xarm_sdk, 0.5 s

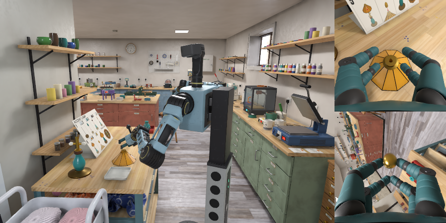R 456 -614 1147, 58 -57 -58, -34 47 -81, 19, tips 19 -18 131, 19 17 130, -19 6 127, -19 -6 127. L 494 110 926, 77 -27 -57, -33 -94 0, 42, tips 18 29 131, 19 -29 131, -19 -29 131, -19 29 131. Base. Camera -335 1215 1441, 42 -88 -21, -90 -43 1
right.set_servo_cartesian([455.8, -614.0, 1146.7, -125.3, 4.4, -137.6])
right.set_gripper_position(145)
right.move_thumb(18.8, -17.9, 130.8)
right.move_index(18.6, 17.4, 130.2)
right.move_middle(-18.6, 5.7, 126.8)
right.move_ring(-18.6, -5.7, 127.0)
left.set_servo_cartesian([494.2, 109.6, 926.4, 179.8, -55.0, -19.4])
left.set_gripper_position(318)
left.move_thumb(18.3, 29.1, 131.3)
left.move_index(18.6, -28.8, 131.1)
left.move_middle(-18.6, -28.7, 131.3)
left.move_ring(-18.6, 28.8, 131.1)
base.move(0.0, 0.0, 0.0)

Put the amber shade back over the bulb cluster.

right.set_servo_cartesian([455.7, -614.1, 1146.9, -125.3, 4.3, -137.6])
right.set_gripper_position(33)
right.move_thumb(18.8, -3.9, 125.8)
right.move_index(17.6, -6.6, 119.2)
right.move_middle(-18.6, -4.3, 121.5)
right.move_ring(-18.6, 5.0, 121.7)
left.set_servo_cartesian([512.6, 101.4, 899.9, 179.8, -55.0, -19.4])
left.move_thumb(18.3, 29.2, 131.3)
left.move_index(18.6, -29.0, 131.1)
left.move_middle(-18.6, -28.3, 131.2)
left.move_ring(-18.6, 28.9, 131.0)
base.move(-0.2, -0.1, 0.0)
